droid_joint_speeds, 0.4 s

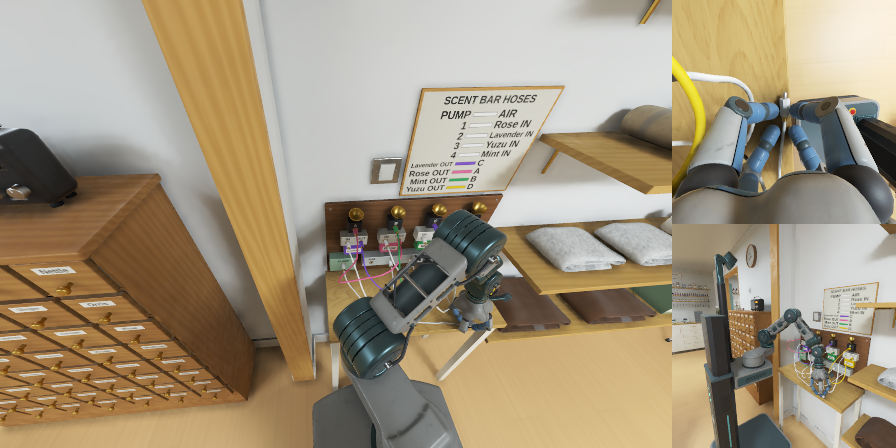R joints -24 90 46 102 9 24 160, 346 -348 20, -7 -18 -98, -65 76 -10, 27, tips 0 -23 158, 23 0 158, 0 23 158, -21 0 156. Torso joints 550. Base. Camera 23 154 810, 75 -8 -66, -11 -99 0

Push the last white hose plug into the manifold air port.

[0.00, 0.00, 0.00, 0.00, 0.00, 0.00, 0.00, 0.90, 0.000, 0.017, 0.001, -0.015, 0.000, 0.000, 0.000, -0.009, -0.001, 0.011, 0.000, 0.002, 0.000, 0.000, 0.000, 0.000]
